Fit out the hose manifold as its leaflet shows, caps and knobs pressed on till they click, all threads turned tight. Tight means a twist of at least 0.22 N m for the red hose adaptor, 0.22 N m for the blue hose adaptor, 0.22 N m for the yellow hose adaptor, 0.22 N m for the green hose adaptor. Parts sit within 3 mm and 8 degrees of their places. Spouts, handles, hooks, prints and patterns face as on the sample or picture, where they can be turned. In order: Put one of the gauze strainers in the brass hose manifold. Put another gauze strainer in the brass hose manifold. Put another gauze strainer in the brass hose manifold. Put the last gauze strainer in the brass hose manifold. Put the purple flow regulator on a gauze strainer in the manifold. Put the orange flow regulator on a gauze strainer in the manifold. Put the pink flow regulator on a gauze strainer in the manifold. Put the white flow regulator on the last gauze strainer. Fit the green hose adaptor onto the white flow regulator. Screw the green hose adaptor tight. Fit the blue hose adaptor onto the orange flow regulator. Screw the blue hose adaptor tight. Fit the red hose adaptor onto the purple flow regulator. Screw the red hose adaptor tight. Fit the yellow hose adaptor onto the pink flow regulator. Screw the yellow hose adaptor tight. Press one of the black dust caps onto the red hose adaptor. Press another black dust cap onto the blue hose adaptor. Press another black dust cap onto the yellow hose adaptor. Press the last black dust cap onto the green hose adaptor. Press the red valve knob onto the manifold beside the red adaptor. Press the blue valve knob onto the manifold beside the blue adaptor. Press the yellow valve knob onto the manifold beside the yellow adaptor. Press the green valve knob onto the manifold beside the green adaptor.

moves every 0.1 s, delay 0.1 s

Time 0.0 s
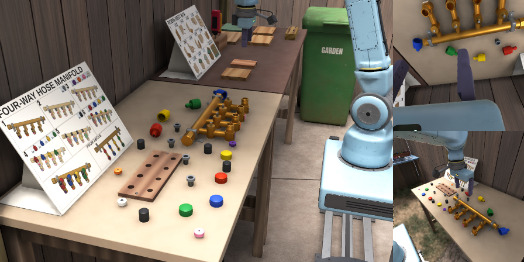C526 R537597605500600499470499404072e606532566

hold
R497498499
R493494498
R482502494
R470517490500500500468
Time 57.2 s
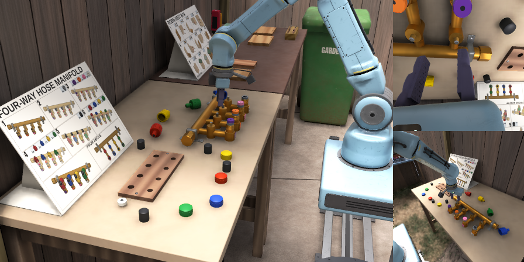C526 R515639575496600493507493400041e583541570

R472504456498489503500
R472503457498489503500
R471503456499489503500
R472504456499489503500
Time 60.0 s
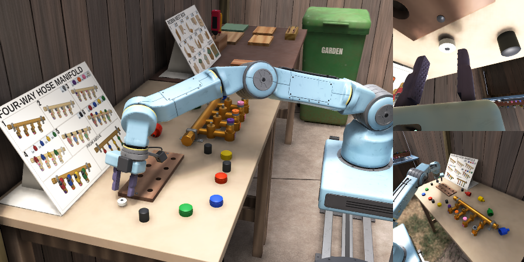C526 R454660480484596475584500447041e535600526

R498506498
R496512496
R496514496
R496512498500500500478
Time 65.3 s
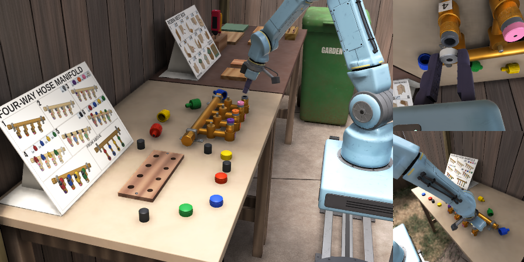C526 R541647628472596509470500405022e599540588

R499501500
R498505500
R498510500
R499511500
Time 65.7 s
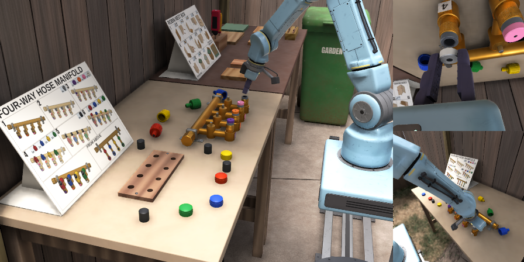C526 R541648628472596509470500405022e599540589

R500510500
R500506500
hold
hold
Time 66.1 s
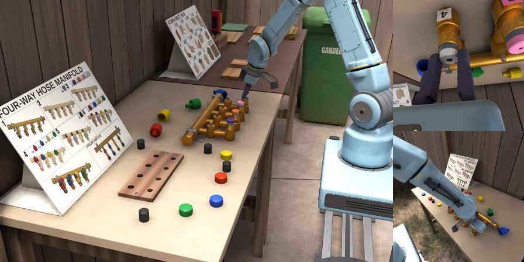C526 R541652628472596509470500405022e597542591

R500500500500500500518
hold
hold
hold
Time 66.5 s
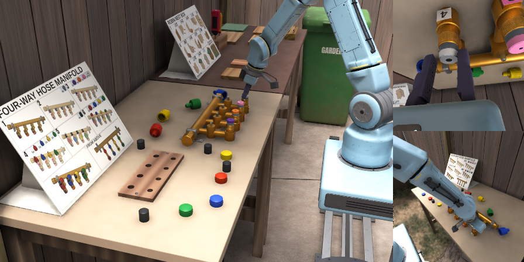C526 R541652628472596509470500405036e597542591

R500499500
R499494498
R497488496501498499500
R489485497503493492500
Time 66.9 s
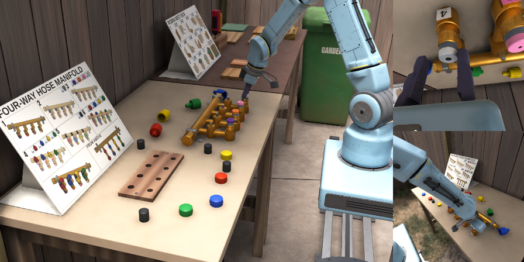C526 R540651628472596509470500405040e597541590

R480485500505489485500e477504485
R470490501506486481500
R462498503506484479500
R453503503505483477514
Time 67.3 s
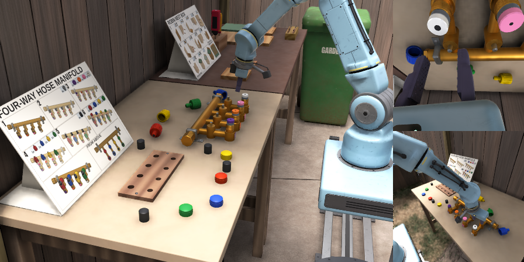C526 R533645628489599512485510402040e589543585

R451506504504484477500
R454506504503484479500
R458506504501486480500
R461505504500487481500
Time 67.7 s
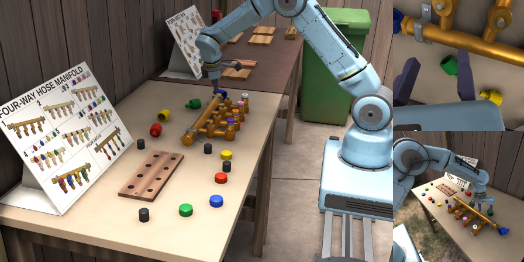C526 R515646629515597518511517402054e566558585

R468506503499489483500
R474508503499490485500
R477509503499491485500
R481510502499492486500
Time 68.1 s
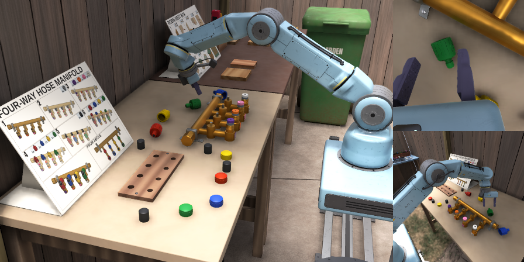C526 R498649631539589524535509407054e548579585

R487513501498493488500
R495510501498495493500
R499505501499498497500
hold
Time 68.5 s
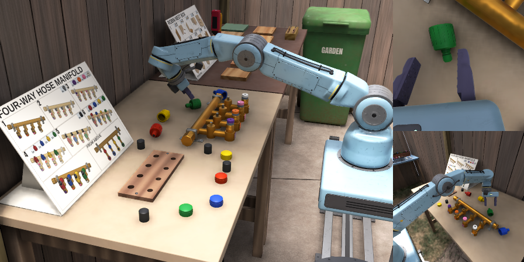C526 R492653631550582526546500411054e539598585

hold
hold
R502505502
R504511505
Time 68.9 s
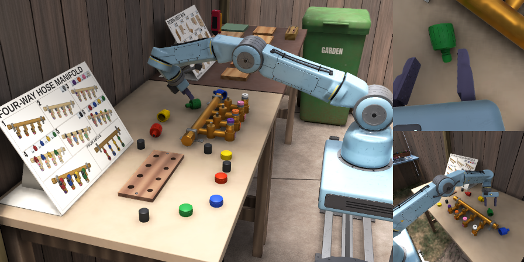C526 R492654631551582526546500411054e539599585

R507514506500501500500
R508515506
R508515506
R508515506
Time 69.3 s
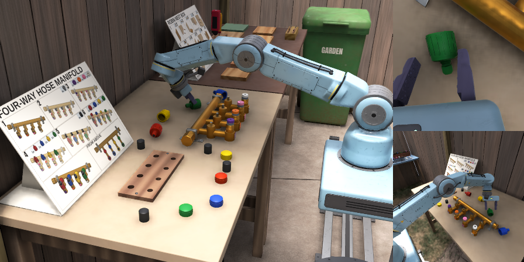C526 R495659633551582526545500411054e540598587

R508513505
R506511504500500500477
R503506503
hold
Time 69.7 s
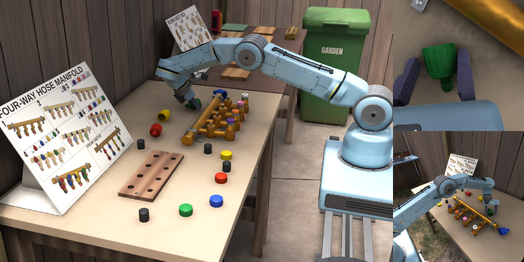C526 R498665636552582526545500411049e540598588

hold
R499500501
hold
R500500500
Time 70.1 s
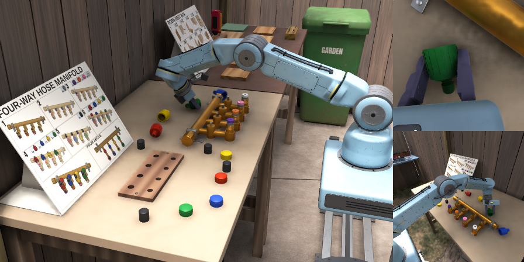C526 R498665636551582526545500411037e540598589

R500500500500500500490
R500500500
hold
hold
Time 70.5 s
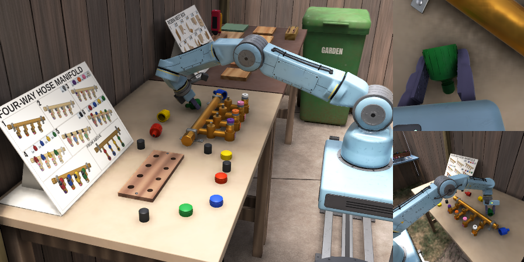C526 R498665636551582526545500411037e540598589

R500493500499500501500
R500484500497499502500
R503471499487496506500
R507462498477493511500
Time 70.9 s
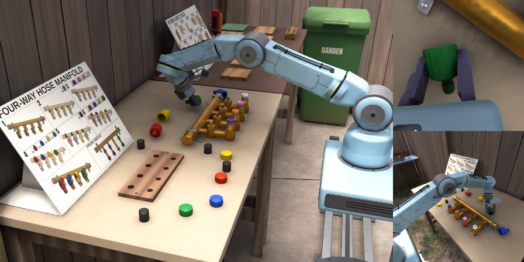C526 R498661636549584523547497412037e542596589

R515458498471490515500
R524463496468488518500
R534472494468488520500
R542480493470489522500
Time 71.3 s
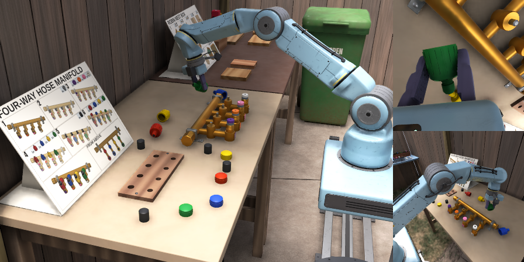C526 R506644635527596489564474428037e557577599

R546487492472489522500
R550492491474489523500
R551495490475490524500
R551497491475491526500
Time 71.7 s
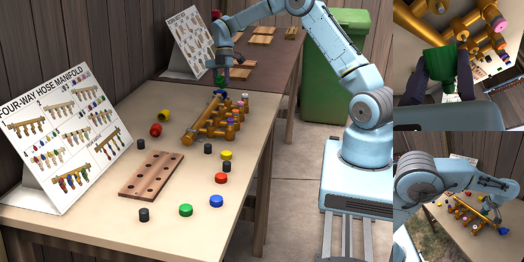C526 R523640632504590457581472449037e583562612

R545502492476491527500
R538507493478492525500
R525511495484495520500
R511511498490498513500e523519523
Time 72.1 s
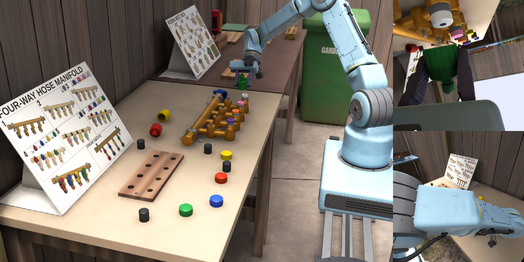C526 R544641628479564426595494468037e607563624

R503507499495499506500e513514515
R501503500
hold
hold
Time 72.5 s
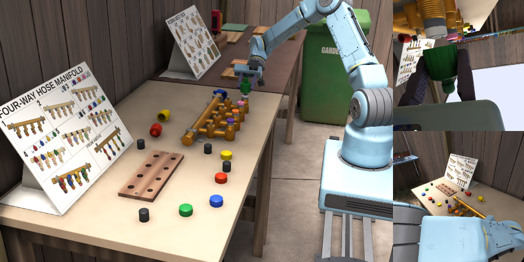C526 R546643628475557422595500470037e614568630

R500504500499500500500
R500508499498500500500
R500510499
R500510499
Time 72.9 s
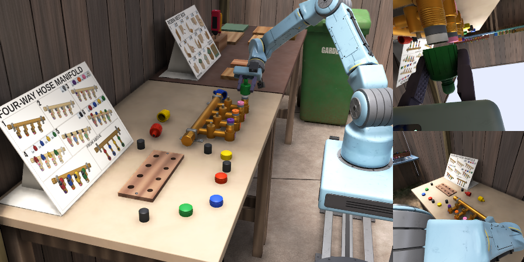C526 R546645628475556421595500470037e613569631

R500511499
R500511500
R500509500
R500508500
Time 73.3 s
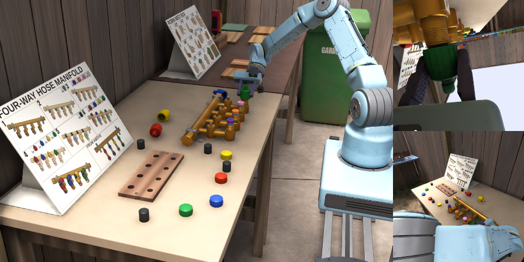C526 R546650627475556421595499470037e613572633

R500505500
hold
hold
R500501499500499500519
hold
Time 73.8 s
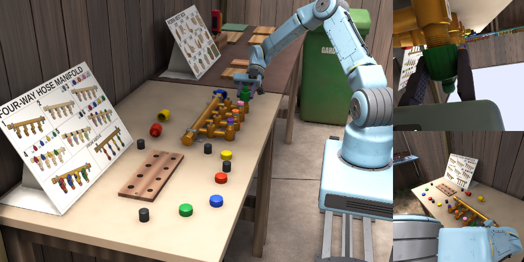C526 R546651627475556421595499470037e613573634

hold
R500501500
hold
hold
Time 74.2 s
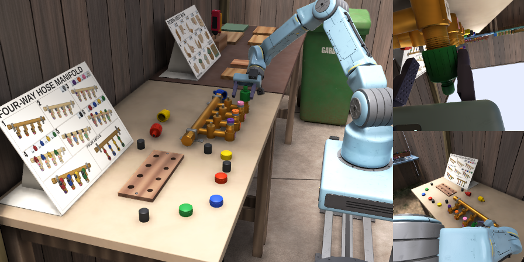C526 R546652627476556421595499470056e612573634

R502499500503500500500
R506500499506499499500
R508500500516495496500
R505502504530489493500
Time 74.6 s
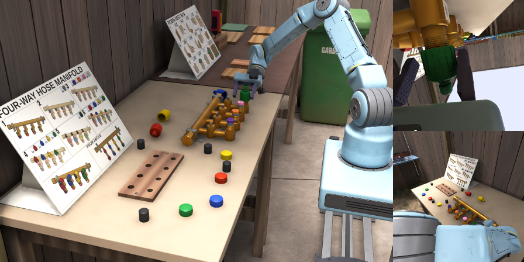C526 R546652627476558422596500471056e613571633

R503501507539481494500
R502500510541473497500
R501498512538467501500
R498498511532464504500
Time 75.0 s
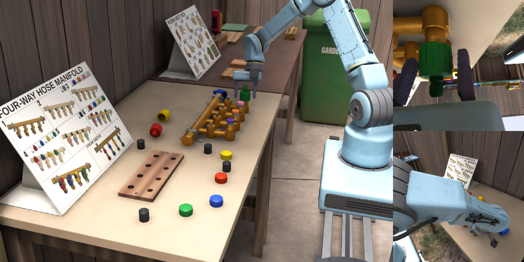C526 R549653630497592460600502498056e605556617

R497498509525469505500
R498498507516478504500
R499498504509487502500
hold
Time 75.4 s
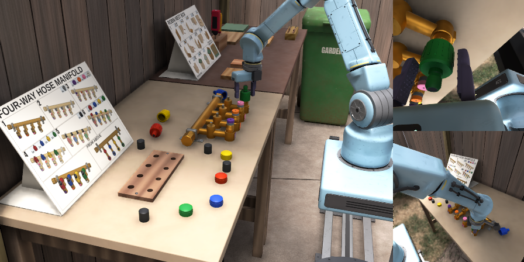C526 R548652634500600497591501542056e603549606

hold
hold
R497502499500500500491
R495503497500500500473
